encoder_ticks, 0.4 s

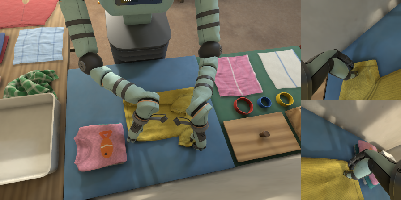R joints 51 8 -37 71 37 -121 128, 571 -83 13, 0 0 -100, 71 -70 0, 14, tips 13 26 104, 17 53 105, 3 52 105. L joints 49 18 -27 68 31 -84 73, 642 160 14, 1 -1 -100, -97 -25 -1, 11, tips 13 -25 104, 18 -48 105, 4 -50 105. Torso joints 240. Base. Camera 681 -76 681, -37 11 -92, 16 98 6
2632,2133,1624,2852,2469,666,3501,14,13,26,104,17,53,105,3,52,105,2610,2250,1745,2819,2404,1090,2873,11,13,-25,104,18,-48,105,4,-50,105,240,0,0,2048

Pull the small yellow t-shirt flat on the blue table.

2626,2128,1622,2857,2466,660,3507,3,13,32,104,17,47,105,3,46,105,2602,2249,1746,2832,2404,1080,2877,0,13,-33,104,18,-38,104,4,-42,105,239,0,0,2048
